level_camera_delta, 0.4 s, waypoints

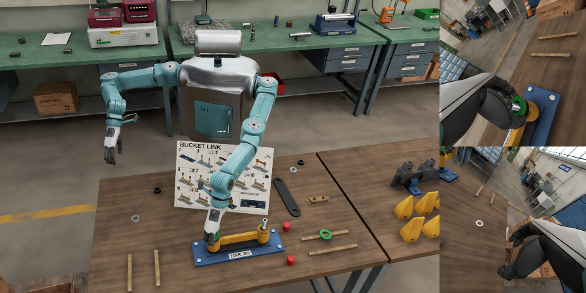R -441 917 1080, 0 100 -1, -23 -1 -97, 57, tips 15 11 124, 24 83 126, 7 83 125. L -10 999 737, 5 98 16, 26 -17 95, 40, tips 15 -18 125, 24 -72 125, 6 -73 125. Base. Camera 1118, 1 62 79, 100 -2 0

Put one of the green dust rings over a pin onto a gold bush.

R500500500500500500499t500500500i500500500m500501501 L501501503498500500485t501483497i499508499m500508498 B500500500
